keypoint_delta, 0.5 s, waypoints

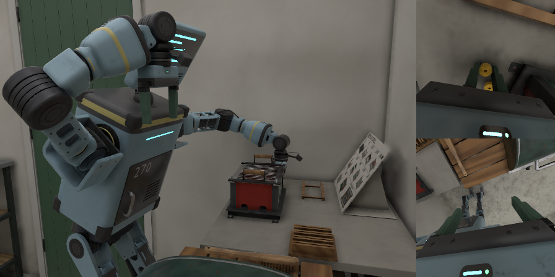R -118 90 823, 0 100 0, -41 0 -91, 110. L 340 511 1550, 0 100 0, -29 0 -96, 27. Base. Camera 532, 0 18 98, 100 2 0

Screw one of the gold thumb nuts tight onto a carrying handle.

R500500500 L495380481508500523491500475 B500500500
